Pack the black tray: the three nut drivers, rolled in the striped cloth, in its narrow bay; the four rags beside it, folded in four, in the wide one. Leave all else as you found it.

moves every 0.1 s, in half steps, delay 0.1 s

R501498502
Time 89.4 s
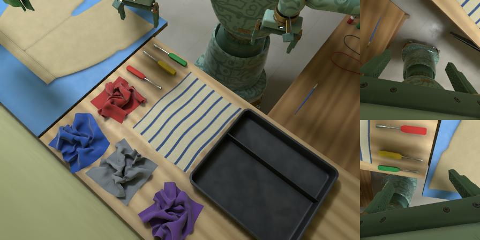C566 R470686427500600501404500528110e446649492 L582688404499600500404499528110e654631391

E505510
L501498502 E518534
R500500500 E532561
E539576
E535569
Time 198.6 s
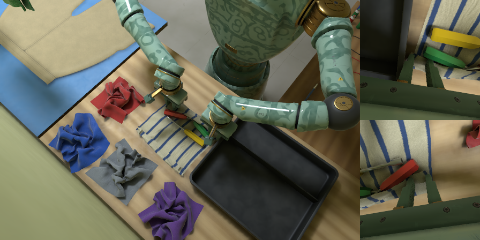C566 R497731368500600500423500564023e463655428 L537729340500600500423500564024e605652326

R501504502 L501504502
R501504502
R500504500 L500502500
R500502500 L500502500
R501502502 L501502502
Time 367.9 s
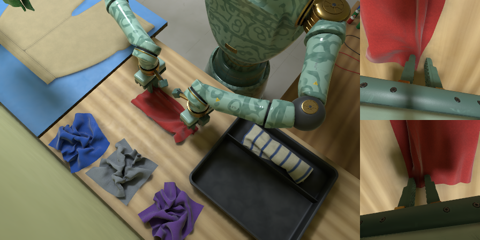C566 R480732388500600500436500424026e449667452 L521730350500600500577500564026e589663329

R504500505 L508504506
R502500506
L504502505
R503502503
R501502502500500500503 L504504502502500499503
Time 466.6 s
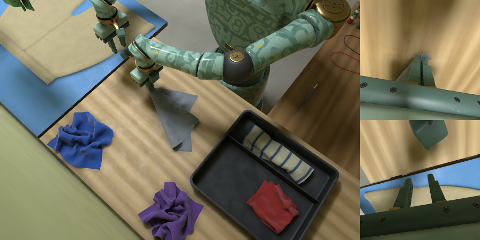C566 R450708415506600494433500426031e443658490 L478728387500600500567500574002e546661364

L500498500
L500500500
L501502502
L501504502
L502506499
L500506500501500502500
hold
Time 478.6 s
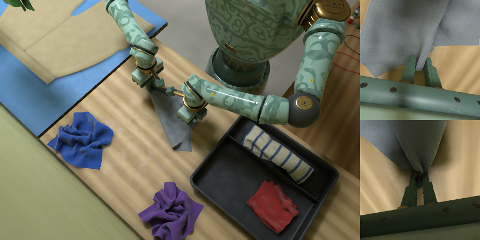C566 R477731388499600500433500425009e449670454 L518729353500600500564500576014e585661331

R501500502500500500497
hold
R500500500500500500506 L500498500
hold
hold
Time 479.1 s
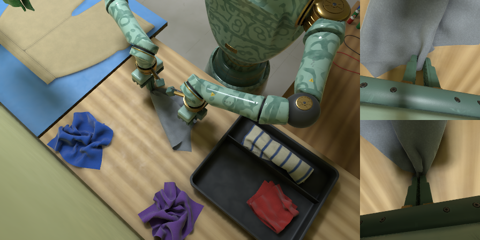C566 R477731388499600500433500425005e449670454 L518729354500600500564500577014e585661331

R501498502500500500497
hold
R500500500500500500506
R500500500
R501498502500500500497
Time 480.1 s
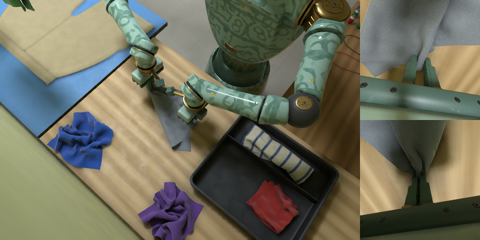C566 R477731388499600500433500425009e449670454 L518729353500600500564500576014e585661331

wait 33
R501498502500500500497 L501500502500500500495
hold
hold
R500500500500500500504 L500498500
R500500500500500500495 L500498500500500500494
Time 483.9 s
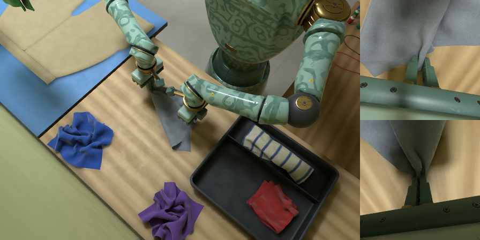C566 R477731388500600500433500425003e449670454 L518729354500600500564500577011e585661331

L500498500500500500494
hold
hold
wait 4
R501480502 L501482502
R501460502 L504462502
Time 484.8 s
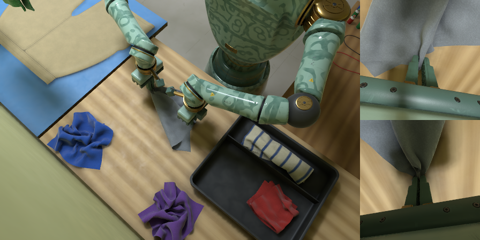C566 R477731388500600501433500425003e449670454 L518729353500600500564500577009e585661331

R503440503499498498500 L505442503
R505426503 L507430505500500500500
R507422505500498500500 L508426506
R508422509 L512424508
R512424511 L515424511
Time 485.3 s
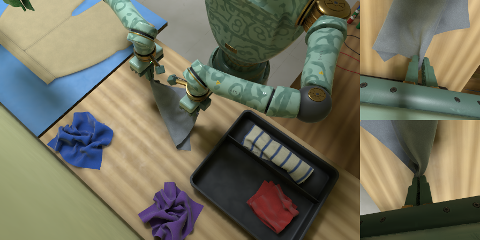C566 R479710389500600499434500424003e447656454 L520709355500600500565500576009e588648330

R517424514500498500500 L517424511
R520426517 L519424513
R521428519501498502500 L521426516
R524428522 L524428519
R525428523 L525428521
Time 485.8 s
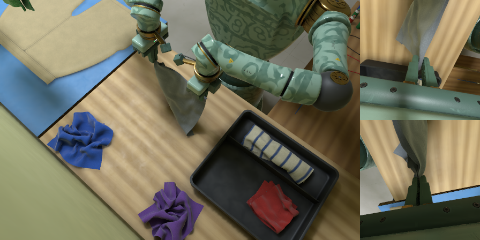C566 R483692393500600499435499424003e447644455 L525691358500600500565500576009e591636331

R528432527 L529430525
R530436530e509456508 L532434528
R531440531 L532440528
R530448530 L530446527
R524462522 L524460522
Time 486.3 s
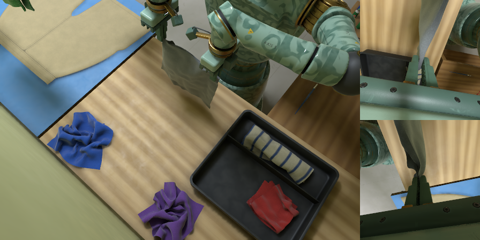C566 R491674400500600499435499424003e450631458 L533673365500600500565500576009e598622334

R516476516 L516476516
R506488508 L506488508
hold
hold
hold
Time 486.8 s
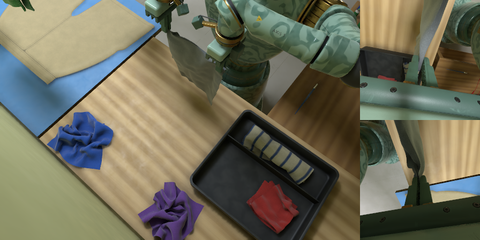C566 R494669403500600499435500424003e451625460 L536668368500600500565500576009e600618335

hold
hold
hold
hold
hold
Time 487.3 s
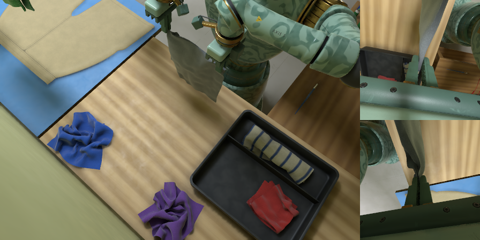C566 R494669403500600499435499424003e451625460 L536668368500600500565500576009e600618335

hold
hold
hold
R500512500 L500514500
R499528498 L500530497
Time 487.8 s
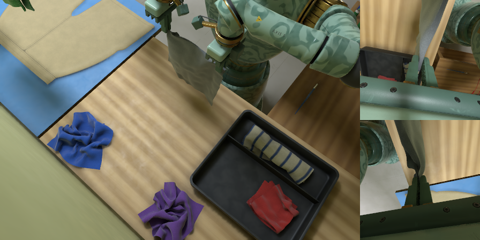C566 R494670403500600499435499424003e451626460 L536669368500600500565500576009e600618335

R494544492503498500500 L495544491
R488550486 L488550486
R478544474 L479544476
R470532465 L470532465
R467522457 L467522457
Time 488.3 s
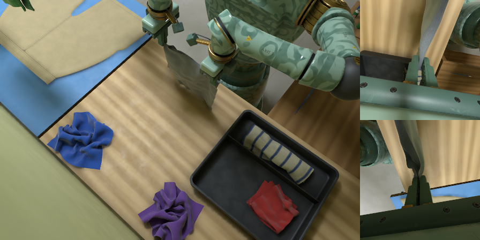C566 R490681399500600501436501423003e449633457 L532680363500600500565500576009e598625332

R464516454 L465518456
R465518456 L464518457
R464522457497500500500 L464522457
R465528459 L467528460
R471532462 L469532463
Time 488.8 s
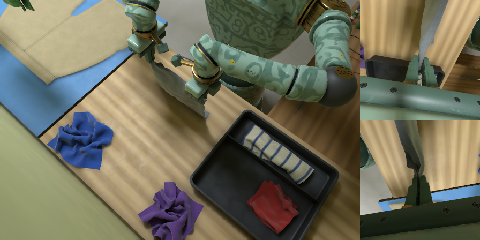C566 R479689385500600501436501423003e450642450 L521688350500600500565499576009e591634331

R472536464 L470536465
R472538464 L472540466
R473540465e508542478 L472540466
R473540465 L472540466
R473542468 L473542468
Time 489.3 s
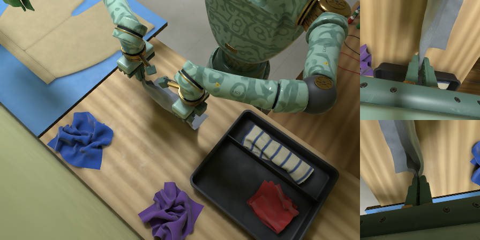C566 R471700375500600501436501423003e452652444 L513699340500600500565499576009e584643332

R474542467 L474542469
R477540470 L476540471
R481536474 L479536476
R485528482499502498500 L485526482
R490518488 L489516491
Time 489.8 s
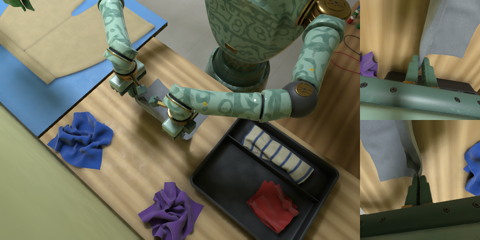C566 R465710368500600501436501423003e455658440 L507709333500600500565500576009e579650333

R496508495498500501500 L496508495
hold
hold
R500498500
hold
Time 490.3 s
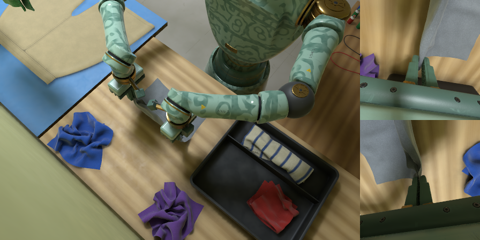C566 R464712367500600500436500423003e456660439 L506711332500600500565500576009e578652334

hold
R503498503 L501498502
R509498511505500496500 L506498510505498496500
R514498520509500492500 L515500521509498492500
R520500530514500488500 L521502532514500488500
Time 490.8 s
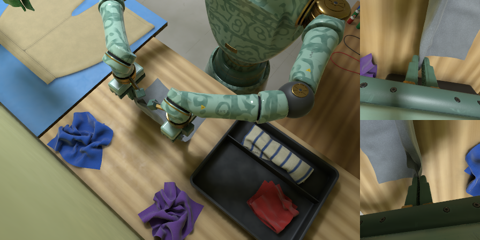C566 R465712368502600503436503423003e455660439 L506711333502600502564497577009e578652334

R527504538517500486500 L528504539517500486500
R529506541520500483500 L529506541520500483500
R528508539523500481500 L529510538523500481500
R527514535524500479500 L527516535523500481500
R524522532523500481500 L524520532523500481500
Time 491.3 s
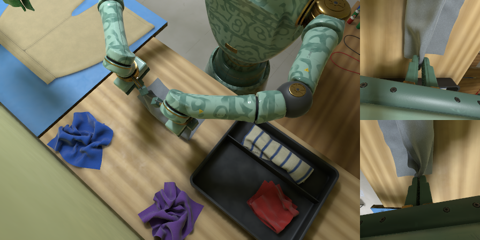C566 R472714378517596520438526426003e455659439 L514713343517597520562474574009e577653334

R523526530521500482500 L523524530523500481500
R520528527520498483500 L522528529520500483500
R518530521517498486500 L521532524515500487500
R516534516511500491500 L518534521511500491500
R512536514503500497500 L514536517503500497500
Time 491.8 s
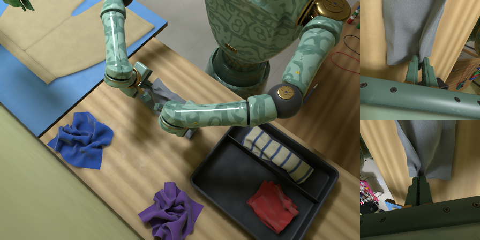C566 R477722385531587537444549433003e457663437 L520721351531588537556452567009e574659336

R509534511495500504500 L512534514494500505500
R509526511488502510500 L510526512488500510500
R509516511483502514500 L510518512483500514500
R508508509485500513500 L509508511485500513500
R506502508488500507500 L506502508491500508500
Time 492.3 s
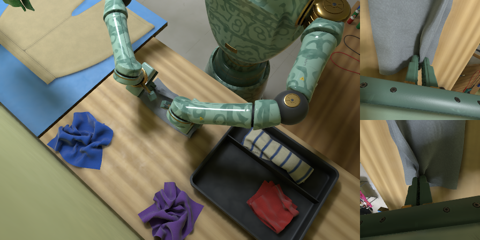C566 R480729388525592529441538429003e455669442 L523729354525592529559462571009e579663334

L503500503495500504500
hold
hold
hold
R501500504500500503500 L503500503498500501500
R502500509497500505500 L505500506497500503500
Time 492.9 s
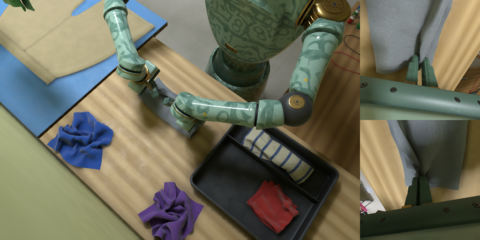C566 R480730389523594526440534428003e453669445 L523729355522594526560466572009e582663332

R505500512494500505500 L508500509495500504500
R506500513494500505500 L509498511494500505500
R503500510497500505500 L508498509495500504500
R502500506498500504500 L505500503497500503500
hold
